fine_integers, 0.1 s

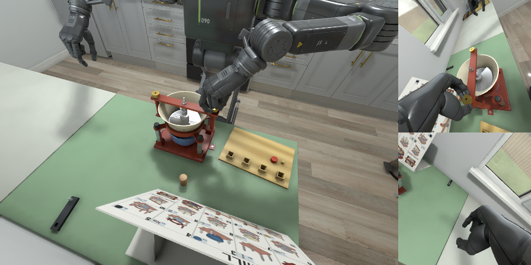R 413 -373 231, 0 0 -100, 100 -1 0, 16, tips 15 25 124, 15 69 125, 7 44 74, -10 40 66, -21 39 60. L 466 114 205, 0 0 -100, -49 87 0, 17, tips 15 -29 125, 24 -62 125, 6 -59 125, -11 -43 56, -22 -42 51. Base. Camera 866 191 562, -62 -19 -76, -32 95 3
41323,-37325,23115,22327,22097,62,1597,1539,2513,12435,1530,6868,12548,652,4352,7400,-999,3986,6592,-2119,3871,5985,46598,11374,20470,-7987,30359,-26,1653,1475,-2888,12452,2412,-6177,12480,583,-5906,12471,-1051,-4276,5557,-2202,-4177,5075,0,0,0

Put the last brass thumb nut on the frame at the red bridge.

41315,-37340,23090,22327,22095,70,1609,1525,2526,12434,1570,6850,12530,646,4371,7352,-1004,3985,6578,-2091,3864,5990,46578,11344,20497,-1499,31315,-131,173,1576,-4560,11962,2274,-5414,12207,611,-4953,12023,-1073,-4303,5516,-2160,-4173,5080,-5,-3,1
